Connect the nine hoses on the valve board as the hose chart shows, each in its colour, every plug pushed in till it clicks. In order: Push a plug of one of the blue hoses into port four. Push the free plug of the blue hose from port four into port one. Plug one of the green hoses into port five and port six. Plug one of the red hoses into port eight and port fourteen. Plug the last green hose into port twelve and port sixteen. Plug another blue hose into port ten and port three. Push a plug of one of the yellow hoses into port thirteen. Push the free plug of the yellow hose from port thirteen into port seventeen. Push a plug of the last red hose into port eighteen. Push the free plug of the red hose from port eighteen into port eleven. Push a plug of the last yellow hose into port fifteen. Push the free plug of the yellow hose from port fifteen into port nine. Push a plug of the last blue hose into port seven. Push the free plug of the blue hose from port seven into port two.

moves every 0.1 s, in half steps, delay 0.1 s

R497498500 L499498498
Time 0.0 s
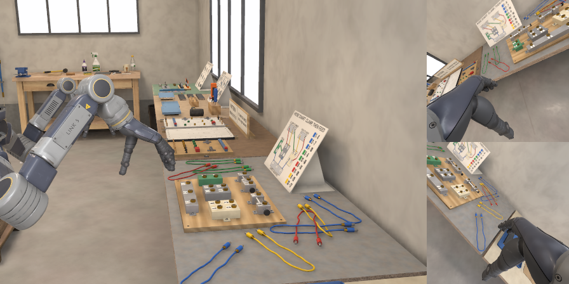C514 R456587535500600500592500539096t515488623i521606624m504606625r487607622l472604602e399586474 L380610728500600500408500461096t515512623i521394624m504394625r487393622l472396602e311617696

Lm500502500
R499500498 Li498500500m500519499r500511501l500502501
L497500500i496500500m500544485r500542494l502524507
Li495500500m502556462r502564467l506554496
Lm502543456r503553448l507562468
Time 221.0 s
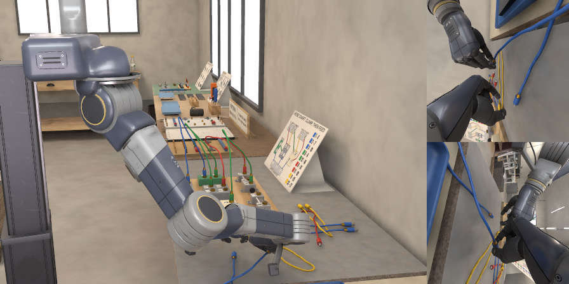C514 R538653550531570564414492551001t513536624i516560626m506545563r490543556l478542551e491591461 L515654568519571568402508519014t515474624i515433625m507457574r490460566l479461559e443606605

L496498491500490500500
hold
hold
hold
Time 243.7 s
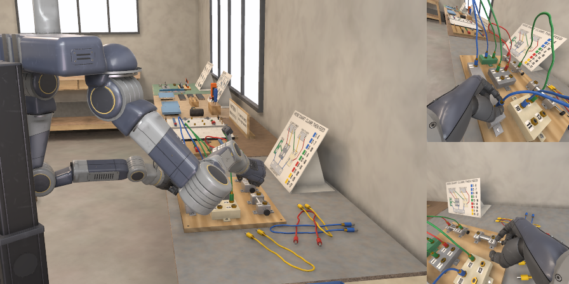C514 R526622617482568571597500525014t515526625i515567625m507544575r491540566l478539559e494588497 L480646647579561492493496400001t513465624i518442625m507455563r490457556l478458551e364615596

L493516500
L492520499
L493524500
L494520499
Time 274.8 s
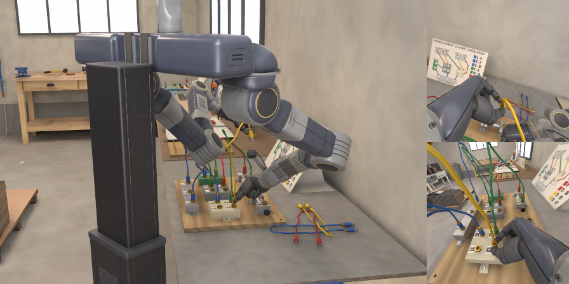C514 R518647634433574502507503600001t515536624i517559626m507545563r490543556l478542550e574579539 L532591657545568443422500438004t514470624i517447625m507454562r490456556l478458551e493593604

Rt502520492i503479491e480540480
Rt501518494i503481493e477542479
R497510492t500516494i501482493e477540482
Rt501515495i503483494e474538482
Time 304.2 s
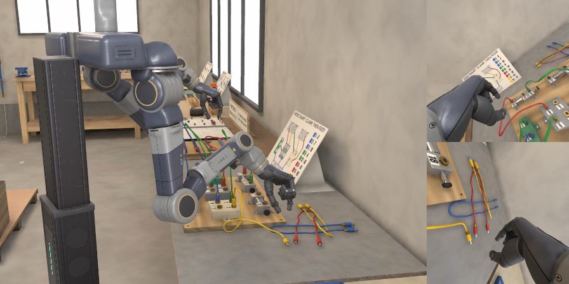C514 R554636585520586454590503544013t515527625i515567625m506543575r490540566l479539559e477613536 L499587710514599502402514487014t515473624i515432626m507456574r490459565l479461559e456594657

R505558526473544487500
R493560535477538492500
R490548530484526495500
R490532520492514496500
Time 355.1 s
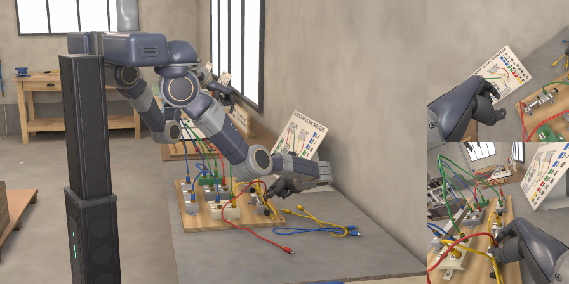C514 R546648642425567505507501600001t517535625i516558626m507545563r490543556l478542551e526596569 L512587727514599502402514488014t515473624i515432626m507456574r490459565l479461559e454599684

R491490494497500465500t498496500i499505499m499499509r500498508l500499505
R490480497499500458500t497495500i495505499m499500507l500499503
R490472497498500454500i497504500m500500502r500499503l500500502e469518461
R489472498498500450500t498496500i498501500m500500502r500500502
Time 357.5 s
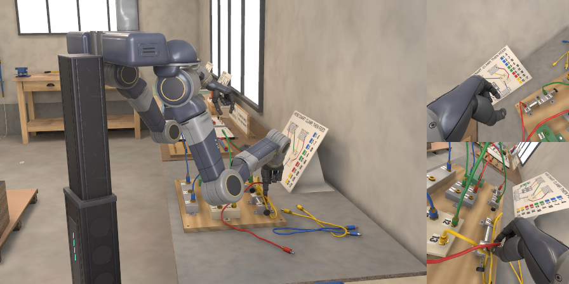C514 R545642641493600501508499600000t516538625i516556626m506544568r490540560l479539554e505608553 L512587726514599502402514488014t515473624i515432626m507456574r490459565l479461559e454599684

R504534495m500500497r500501497l500501498
R504532492
R503536490m500500497
hold
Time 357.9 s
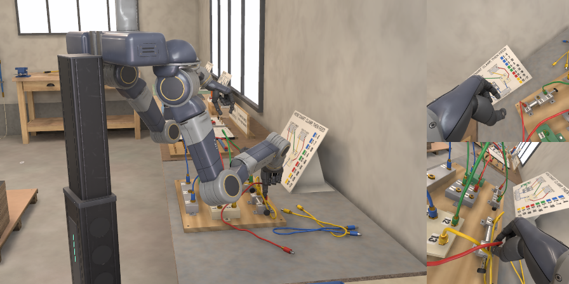C514 R544644641493600502507498600000t517538625i516555626m506544565r490541557l479540552e504608553 L511587727514599502402514488014t515473624i515432626m507456574r490459565l479461559e454598684

Rt499510497i501490497m500501499r499502499l500501499
Rm500501501r499502500l500501500
Rm500500502r500501502l500500501
R506532491i502491497
R502514493t499505498i501495498m500499503r500499502l500500502
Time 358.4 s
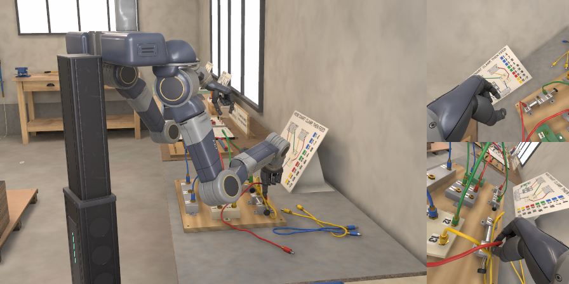C514 R544644641494600502507498600000t517538625i516555626m506544565r490542558l478541552e504609553 L511587726514599502402514488014t515473624i515432626m507456574r490459565l479461559e454599684

R498496497t499496499i500504499m500499505r500499505l500500502
R499490498t498489500i498510499m500500504l501499505
R502486499t498489500i498511500r500500504l500500504
R508476497t499490500i499509500m500500502r500500502e522490496
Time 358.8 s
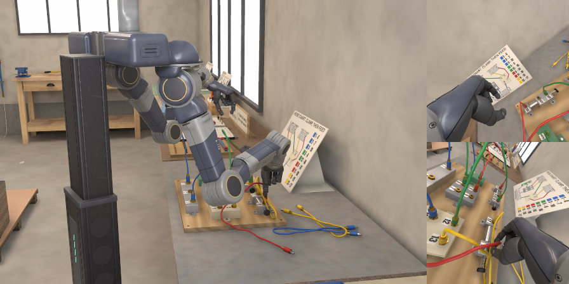C514 R545643641493600500508500600006t516532624i516561625m506544570r490541563l479540556e505609554 L513587727514599502402514488014t515473624i515432626m507456574r490459565l479461559e454599684

R515468494t500493500i500503500m500500502r500500502l500500502e531484495
R526454488t500498500m500500502
R533444484t500501500m500500502
R524448482m500500502r500499501
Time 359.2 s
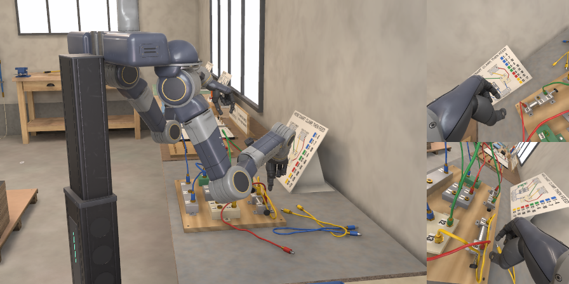C514 R549635640493600500508500600016t515525624i515567625m506544572r490541565l478540559e510606553 L512587726514599502402514488014t515473624i515432626m507456574r490459565l479461559e454599684

R511452485500502497500t500502500m500500502l501499501
R510434480501506494500
R514412472500508490500
R521404465499512486500e535474484
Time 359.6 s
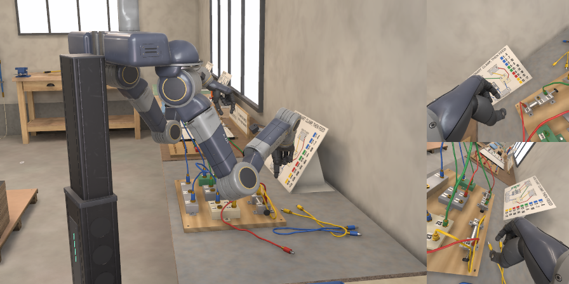C514 R553621636496600501511499599014t515527624i515567625m506544574r490540566l479539560e515603551 L512587726514599502402514488014t515473624i515432626m507456574r490459565l479461559e454599684

R531406458499518481500
R543418451497524475500
R553436447494528472500
R560472443492532466500
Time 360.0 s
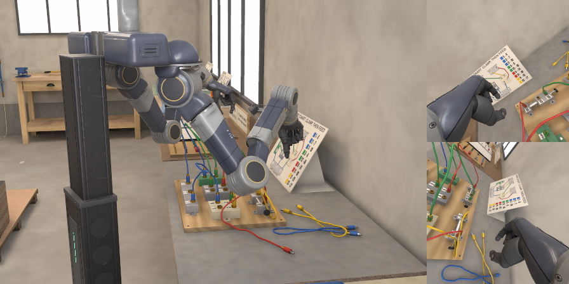C514 R562602626513599498526498597014t515527624i515567625m506544574r490540566l479539560e521598547 L512587726514599502402514488014t515473624i515432626m507456574r490459565l479461559e454599684

R563510447490536463500
R550546461489532468500
R535570474489524475500e440536497
R519566486493516483500e447530499
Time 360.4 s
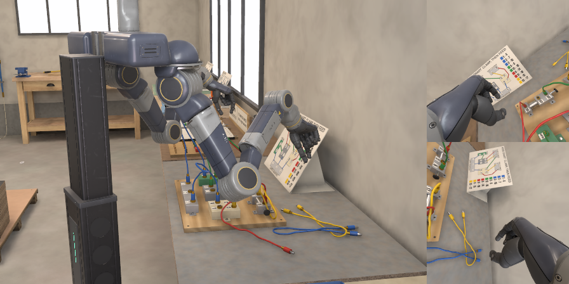C514 R576606615534593486548496588014t515527624i515567625m506544574r490540566l479539560e516601544 L512587726514599502402514488014t515473624i515432626m507456574r490459565l479461559e454599684

R507546492
R500524497498502497500
hold
R497502500
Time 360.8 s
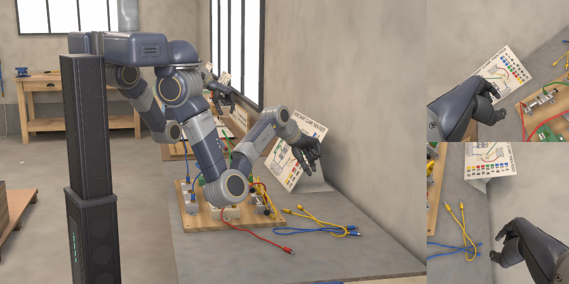C514 R578615613539590481552496585014t515527624i515567625m506544574r490540566l479539560e507606544 L512587726514599502402514488014t515473624i515432626m507456574r490459565l479461559e454599684

hold
hold
B493501500
B480502500
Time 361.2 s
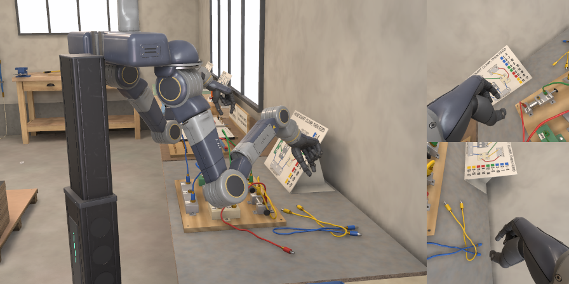C514 R578615613539590481552496585014t515527624i515567625m506544574r490540566l479539560e507606544 L512587726514599502402514488014t515473624i515432626m507456574r490459565l479461559e454599684

L492496496 B465504500
R485490493502500499500 B453505500
B445506500
R492496496 B442507501
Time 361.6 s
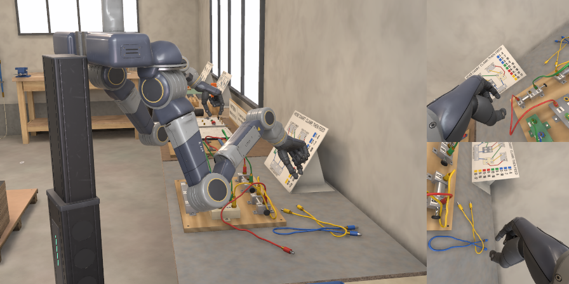C514 R566615608538590481552496585014t515527624i515567625m506544574r490540566l479539560e494606538 L501587721514599502402514488014t515473624i515432626m507456574r490459565l479461559e442599678

B442507501
B446506500
B454505500
B464504500
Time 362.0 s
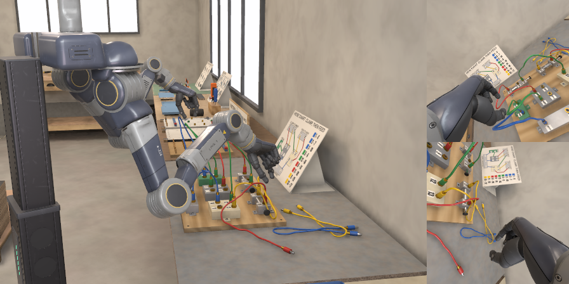C514 R541614596539590481552495585014t515527624i515567625m506544574r490540566l479539560e471606527 L476587709514599502402514487014t515473624i515432626m507456574r490459565l479461559e418599667

B477503500
hold
hold
hold
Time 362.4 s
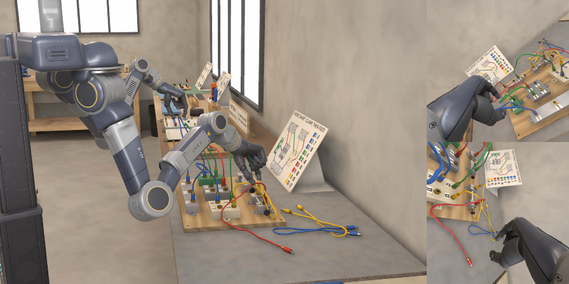C514 R531614591539590481552495585014t515527624i515567625m506544574r490540566l479539560e462606523 L465586704515599502402515487014t515473624i515432626m507456574r490459565l479461559e408599662

hold
hold
hold
hold
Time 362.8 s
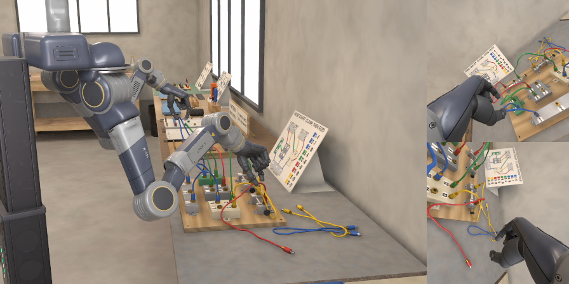C514 R533615592539590481552496585014t515527624i515567625m506544574r490540566l479539560e462606523 L467587705514599502402514487014t515473624i515432626m507456574r490459565l479461559e409599663

hold
hold
hold
R507514492498504497500 L487486499
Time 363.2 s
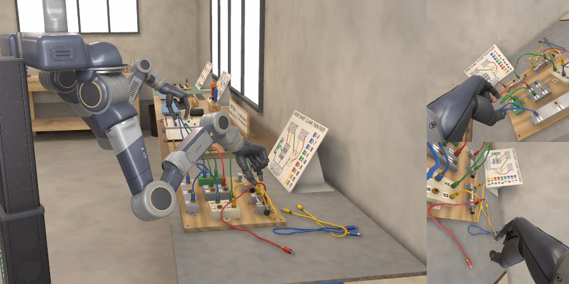C514 R533615592539590481552495585014t515527624i515567625m506544574r490540566l479539560e462606523 L467587705514599502402514487014t515473624i515432626m507456574r490459565l479461559e409599663

R515532484496510491500 L467470499
R530556473492516486500 L441470501
R541578465489522481500 L421486504
R549592462486524478500 L415524503
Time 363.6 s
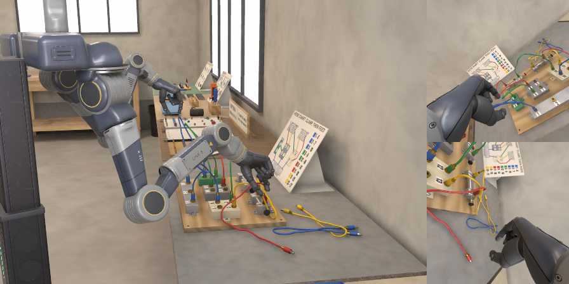C514 R538624587543586473560495580014t515527624i515567625m506544574r490540566l479539560e457608524 L458582705514599502402514487014t515473624i515432626m507456574r490459565l479461559e408598665

R552596462486524478500 L421560504
R548598465486522481500e497504512 L440590502
R542592469485522483500 L458606501
R531572478489516485500 L474612499
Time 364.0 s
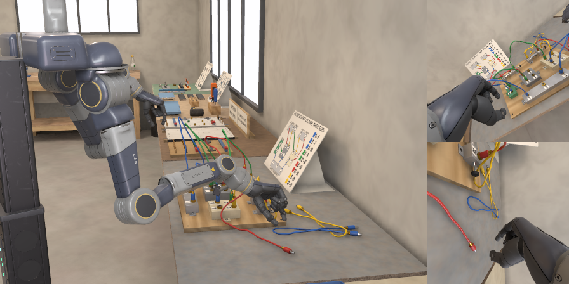C514 R550645579548575456572494569014t515527624i515567625m506544574r490540566l479539560e451611528 L443597706514599502402514487014t515473624i515432626m507456574r490459565l479461559e398605659

R518548487493510490500 L484606499
R507522492 L489582498
L494552499
R499498498 L497524500
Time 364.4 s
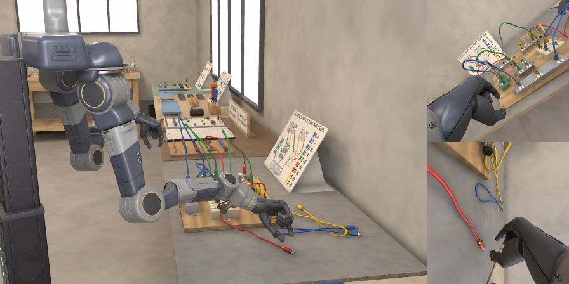C514 R553654576549571449576493564014t515527624i515567625m506544574r490540566l479539560e453611530 L440618706514599502402514487014t515473624i515432626m507456574r490459565l479461559e388612646

hold
hold
L499498498
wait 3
L498498497
hold
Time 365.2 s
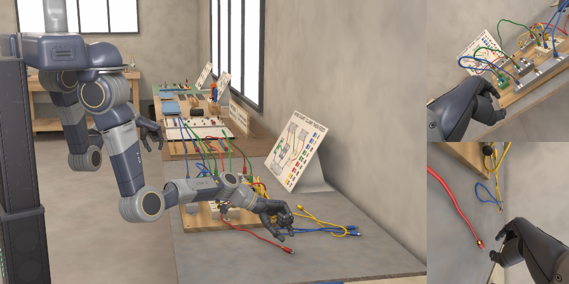C514 R553654576549571449576493564014t515527624i515567625m506544574r490540566l479539560e453611530 L440620706514599502402514487014t515473624i515432626m507456574r490459565l479461559e387613644

hold
hold
R499518498
R499538498
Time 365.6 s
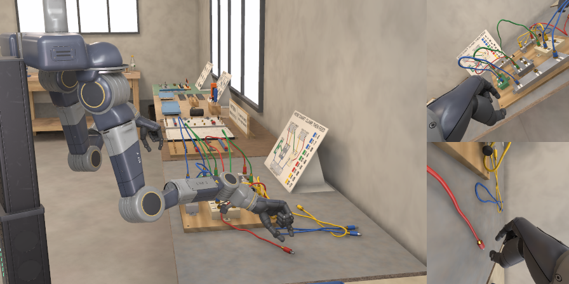C514 R553654576549571449576493564014t515527624i515567625m506544574r490540566l479539560e453611530 L440620706514599502402514487014t515473624i515432626m507456574r490459565l479461559e387613644

R498544497500502500500
R499540498t500504500i500496500
R499534498t500505500
R497526500i500495500
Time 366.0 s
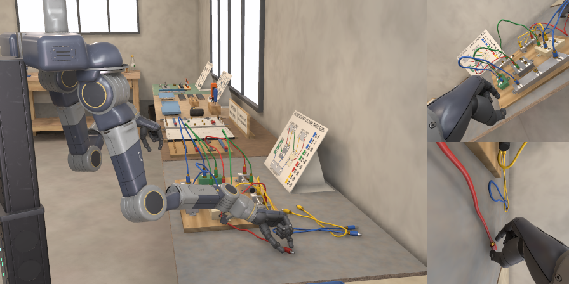C514 R554664576549570449577493563011t515528624i515565625m506544574r490540566l479539560e454610531 L440620706514599502402514487014t515473624i515432626m507456574r490459565l479461559e387613644

R496516498t502504500i500495500
R496514495t504505500i501495500
Rt504505500i501493500
Rt504506500i501492499
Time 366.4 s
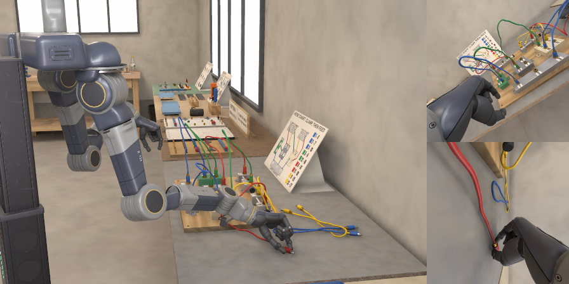C514 R553664576550570449577492564008t511531624i515563626m506544574r490540566l479539560e455610532 L439620706514599502402514487014t515473624i515432626m507456574r490459565l479461559e387613644

Rt504506500i501492499
R496514495t504501500i501495499
R496504495t505514495i503484494m500500499r500500499l500500499
R496490495t506526489i506472487m500500497r500500497l500500497
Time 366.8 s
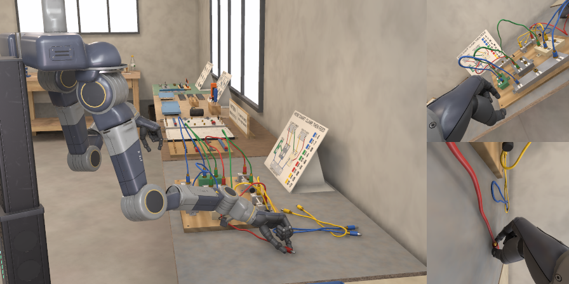C514 R554664576550570449577492564003t512534625i515561627m506544574r490540566l479539560e455610532 L439620706514599502402514487014t515473624i515432626m507456574r490459565l479461559e387613644

R496470495501500502500t507534483i508464480
R498454497t505531485i506469484m500500497r500500497l501500497
R496466498t503523491i504477490m500500497r500500497l501501497e502496493
Rt503516495i503484494m500500497r500500497
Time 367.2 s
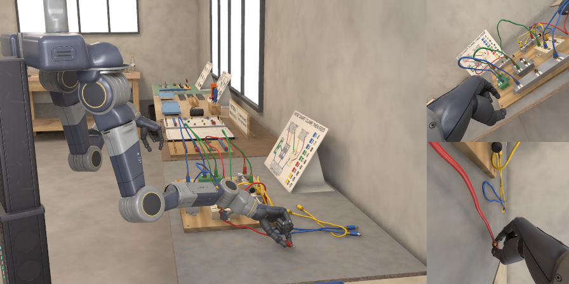C514 R554658576549571449577492564001t513535624i516558626m506544571r490540563l479539556e453611531 L440620706514599502402514487014t515473624i515432626m507456574r490459565l479461559e387613644

Rt503515495m500500497r500500497l500500498
Rm500500497r500500497l500500498
R500498500m500500497l500500498
hold
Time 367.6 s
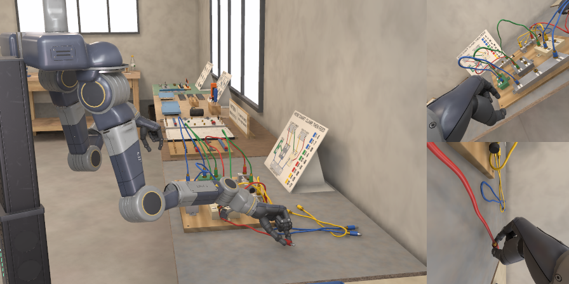C514 R553658576549571449577492564002t512535624i517558626m506544567r490540559l479539554e453610530 L440620706514599502402514487014t515473624i515432626m507456574r490459565l479461559e387613644

Rt504516495m500500497r500501498l500501498
hold
R497496500
R493482500505502504500t504517494m500501498r499501499l500501499
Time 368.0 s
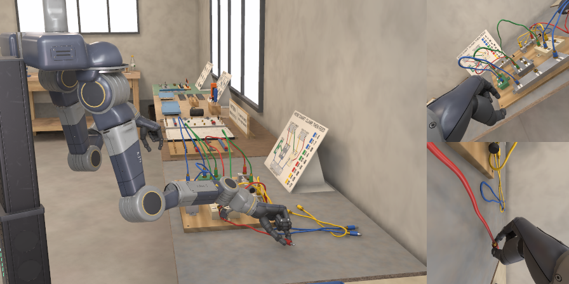C514 R553657576549570449577492564002t513534624i517558626m507544564r491541557l479540551e453610530 L440620706514599502402514487014t515473624i515432626m507456574r490459565l479461559e387613644

R483462500512506509500
R465440503520510517500
R448426506529512523500r500502499
R431422511535514527500t504519493i502482493
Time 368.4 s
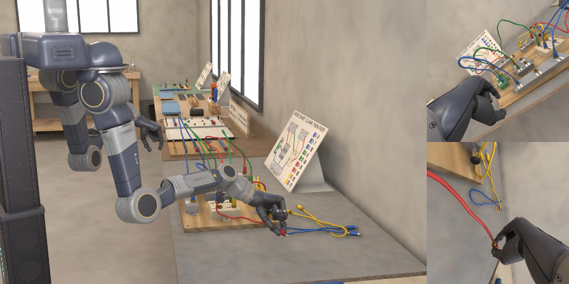C514 R548648577540580456581492559002t513534624i517558626m507545562r490541556l478541551e451611530 L440620706514599502402514487014t515473624i515432626m507456574r490459565l479461559e387613644

R422426515538516529500t504522492i503479491
R415432523540518528500t505525490i504476489
R411440528539518526500t505528488i505473487
R413448537541516525500t506531486i504470485
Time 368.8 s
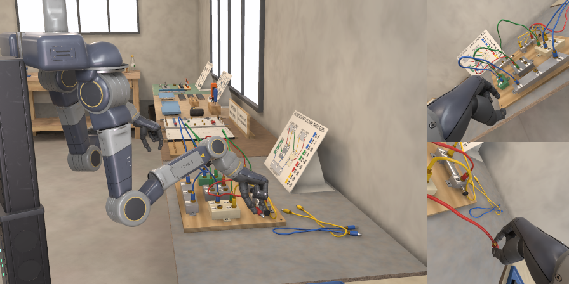C514 R530633582518596479588493546002t513535624i517558626m507545562r490543556l478541551e444613532 L440620706514599502402514487014t515473624i515432626m507456574r490459565l479461559e387613644

R415456547542518524500t507534483i506467482
R423470561545520524500
R433484574548520522500
R447500583551520519500t507530486i505470485
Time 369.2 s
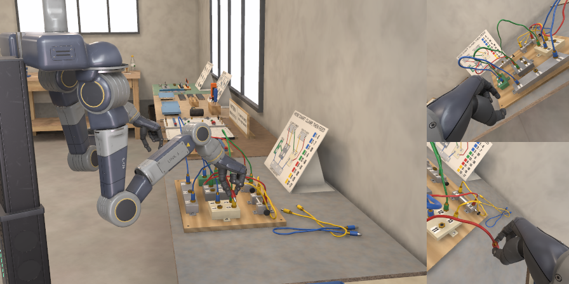C514 R512625596500599511595496532001t512536624i516558626m507545562r490543556l478541551e437614535 L440620706514599502402514487014t515473624i515432626m507456574r490459565l479461559e387613644

R461514588555520517500t506522492i504477491l500501500
R476528589555522514500t505515495i502484494
R487540587554522513500t505517494i503482493
R497550577550520511500t505521492i504478491
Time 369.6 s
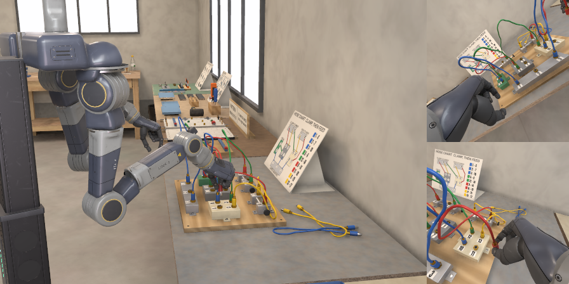C514 R504629617494586550599498515002t513535624i516559626m507545562r490543556l478542551e427614538 L440620706514599502402514487014t515473624i515432626m507456574r490459565l479461559e387613644

R502556563542518506500t505525490i505475489
R501548542527512503500t505528488i505472487
R499532523514506499500t506531486i506469484
R499516508t506528487i506471486
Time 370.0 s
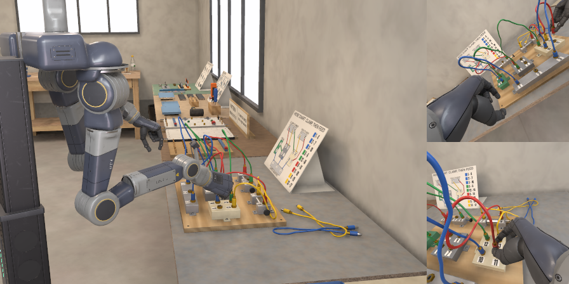C514 R505639630497570571600501504001t512535624i516558626m507545562r490543556l478542551e422614539 L440620706514599502402514487014t515473624i515432626m507456574r490459565l479461559e387613644

Rt505520492i503479491
Rt505516495i503484494
Ri503484494
hold
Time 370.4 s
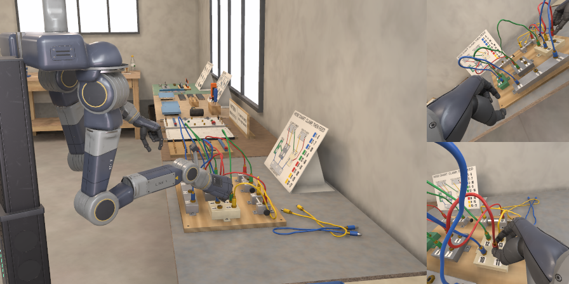C514 R504640631497569572600500504002t513535624i517558626m507545562r490543556l478542551e422614539 L440620706514599502402514487014t515473624i515432626m507456574r490459565l479461559e387613644

hold
R500498497
R502498496
hold
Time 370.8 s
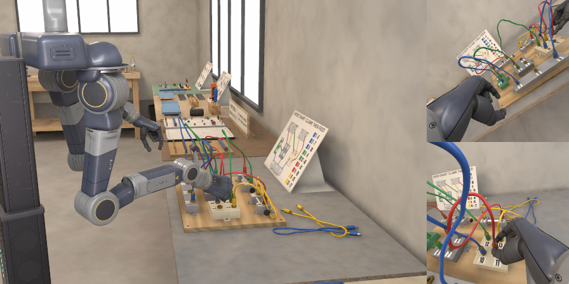C514 R505640631497569572600500504002t513535624i517558626m507545562r490543556l478542551e422614539 L440620706514599502402514487014t515473624i515432626m507456574r490459565l479461559e387613644

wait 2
R497500500
R497506500494498502500t503515495i502486495
R498510501485498503500t503514496i501487496
R498512501482500503500t503512496i501488496
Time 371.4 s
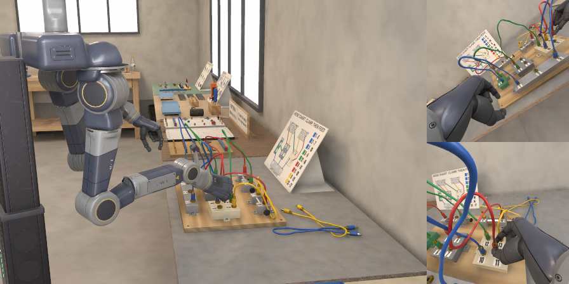C514 R505640631497569572600500504002t513535624i517558626m507545562r490543556l478542551e423614539 L440620706514599502402514487014t515473624i515432626m507456574r490459565l479461559e387613644

R500512500482500503500i501488496
R499512498t503511497i502489496e535500490
R499512498e515500494
R500510497t502510497e502500499
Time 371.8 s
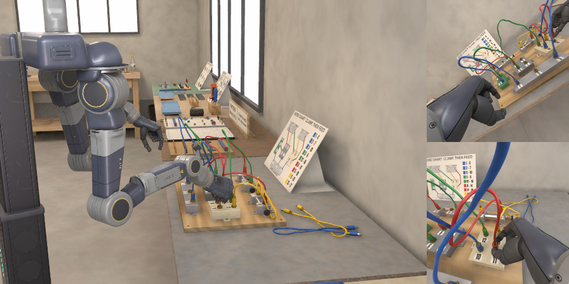C514 R505644632495578563600503504003t513534624i516559626m507545562r490543556l478542551e432615537 L440620706514599502402514487014t515473624i515432626m507456574r490459565l479461559e387613644

R497508500500500500500i501490497
R496510498
R498510497t501512496
Rt501513496i502487496
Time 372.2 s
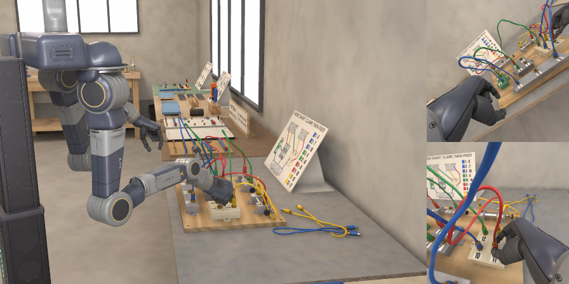C514 R505646631495578563600503504003t514534624i516559626m507545562r490543556l478542551e431614537 L440620706514599502402514487014t515473624i515432626m507456574r490459565l479461559e387613644

Rt501515495i502484494
Rt501516494i503482493
Rt501518493i503480492
Rt501520493i504479492
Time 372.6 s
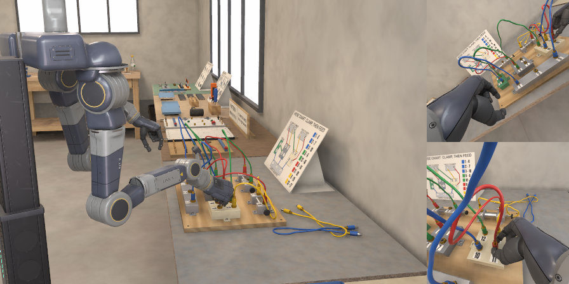C514 R505646631495578563600503504002t514535624i516559626m507545562r490543556l478542551e431615537 L440620706514599502402514487014t515473624i515432626m507456574r490459565l479461559e387613644

Rt502524491i504476490m500500501
Rt503532485i506468483
R496506498t504534484i504467482
R496510498
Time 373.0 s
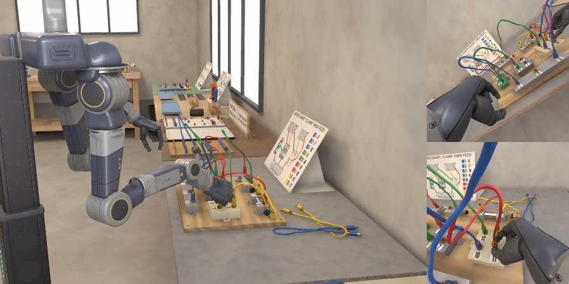C514 R505646631495578563600503504002t514535624i518558626m507545563r490543556l478542551e431615537 L440620706514599502402514487014t515473624i515432626m507456574r490459565l479461559e387613644

R496514498
R495520496
R495520496
hold
